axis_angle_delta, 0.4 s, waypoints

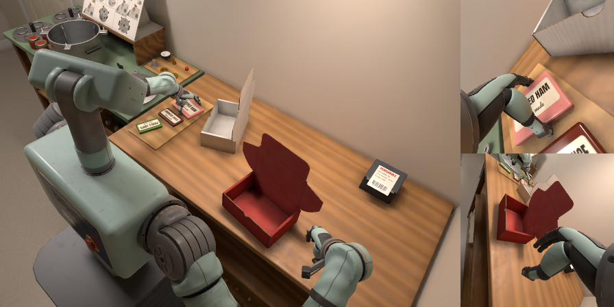R 297 -418 192, 6 6 -100, 72 69 9, 43, tips 12 11 104, 18 67 106, 3 67 105. L 597 363 20, -4 0 -100, -100 7 4, 81, tips 4 4 103, 19 -101 98, 3 -108 101. Base. Camera -163 -492 1005, 52 42 -75, 65 -76 4

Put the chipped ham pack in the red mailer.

right position: 0.0 0.0 0.0; gripper: 4.4; thumb: 0.0 0.0 0.0; middle: 0.0 0.0 0.0
left position: 0.0 0.0 0.0; gripper: 7.6; thumb: -0.1 0.0 0.0; index: 0.0 1.4 0.6; middle: -0.1 1.6 0.6
base: 0.0 0.0 0.0
